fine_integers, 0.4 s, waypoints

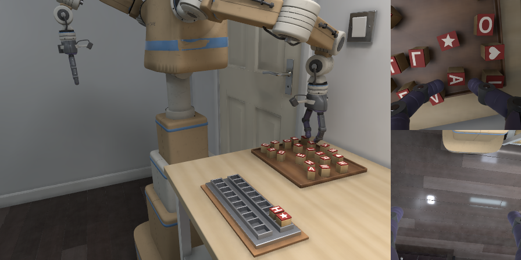R 388 -129 251, 0 0 -100, 0 100 0, 126, tips 0 -74 146, 0 74 147. L -293 456 54, 0 0 -100, -28 -96 0, 29, tips 0 23 146, 0 -22 146. Base. Camera 411 1083 395, -38 -86 -33, -91 42 -5
38763,-12921,25110,-1,-31393,31,12610,0,-7438,14612,0,7363,14674,-29311,45579,5417,31084,-4417,67,2898,0,2316,14552,0,-2241,14609,0,0,0

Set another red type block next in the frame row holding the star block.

38747,-12924,25115,-3,-31403,11,12610,0,-7436,14613,0,7360,14675,-29298,45651,3313,31087,-4426,69,2117,0,1916,14652,0,-1841,14709,-2,0,0
